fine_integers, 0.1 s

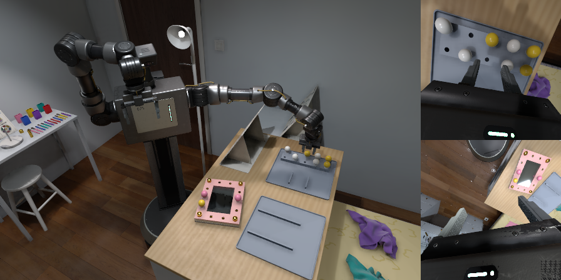R 383 -50 553, 0 0 -100, 0 100 0, 110. L 339 804 113, -22 19 -96, 66 75 -1, 45. Base. Camera 1365 -7 1100, -79 18 -59, 27 96 -6
38345,-5020,55259,-10,31409,5,11000,33872,80369,11308,-10050,-26763,-1394,4533,0,0,0

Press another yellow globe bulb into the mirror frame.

38354,-5057,55213,-1,31420,-2,11000,30338,82983,11330,-10287,-26643,-1539,4533,-2,0,-3
